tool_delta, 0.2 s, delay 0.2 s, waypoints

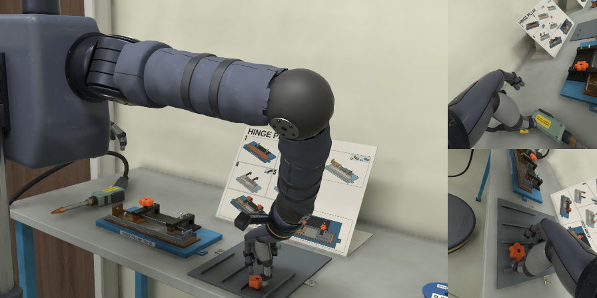R 86 501 950, 1 100 1, -42 0 91, 29, tips 15 16 124, 15 77 126, 6 43 75, -10 41 66, -21 39 60. L -358 366 1491, 27 96 -10, -94 24 -22, 74, tips 15 -2 125, 23 -91 125, 7 -91 125, -10 -40 66, -22 -39 59. Base. Camera 535, 1 23 97, 100 -3 0

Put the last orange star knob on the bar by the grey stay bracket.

R500499509500501501501t499499500i500500500m500500500r500500500l500500500 L500500500500500500501t500500500m500499500r500500499l500500500 B500500500
